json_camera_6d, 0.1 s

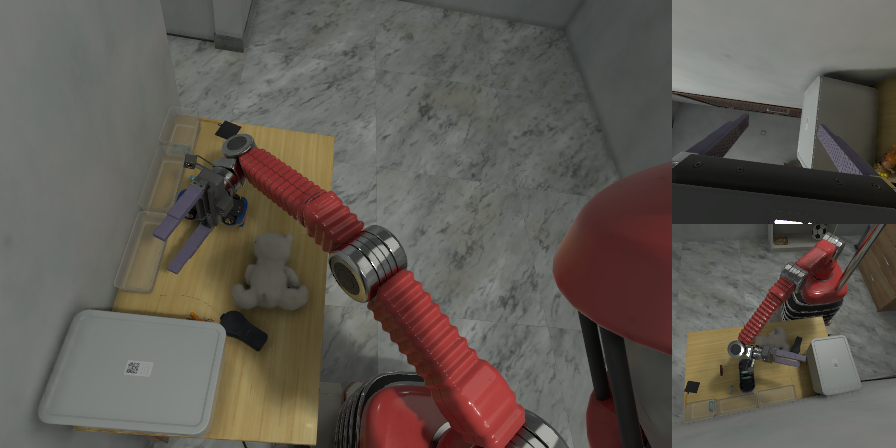R -318 52 827, -40 75 -53, -15 52 84, 128. Camera 1043, 16 -51 -84
{"arm": {"position": [-0.318, 0.052, 0.827], "rotation": [-0.903, -0.419, 0.095, -0.152, 0.519, 0.841], "gripper": 0.128}}

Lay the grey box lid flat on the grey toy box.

{"done": true}
